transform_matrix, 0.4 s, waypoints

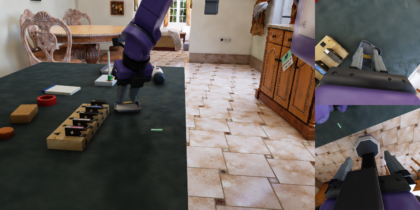R 354 -63 281, 0 0 -100, 0 -100 0, 94. L 574 -19 39, 33 -37 -87, -74 -67 1, 27. Camera 318 694 284, 21 -92 -34, -97 -23 2
right matrix: 1.000 0.001 -0.001 0.354 0.001 -1.000 0.000 -0.063 -0.001 0.000 -1.000 0.281; gripper: 0.094
left matrix: 0.585 -0.742 0.326 0.574 -0.645 -0.670 -0.368 -0.019 0.492 0.005 -0.871 0.039; gripper: 0.027

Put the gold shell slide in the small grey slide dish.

right matrix: 1.000 0.001 0.000 0.353 0.001 -1.000 0.000 -0.063 0.000 0.000 -1.000 0.281
left matrix: 0.584 -0.742 0.329 0.574 -0.644 -0.670 -0.369 -0.019 0.494 0.004 -0.869 0.035; gripper: 0.025
